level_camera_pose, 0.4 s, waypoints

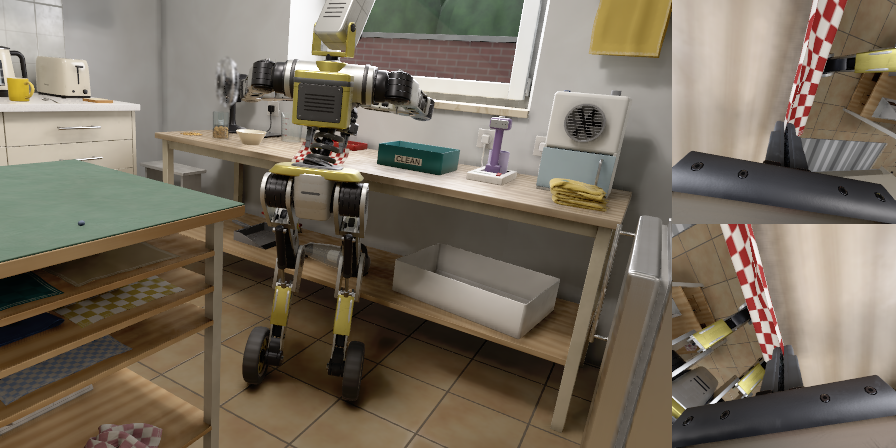R 46 283 2045, -14 97 -18, 52 23 82, 3. L -92 281 2131, -12 97 -20, -52 -23 -82, 3. Base. Camera 1121, 2 28 96, 100 -8 0
R511571761486597482552523582003 L477570783488597480448477418003 B500500500

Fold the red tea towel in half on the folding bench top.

R516574768485596477551527582005 L481574789485596477448473419003
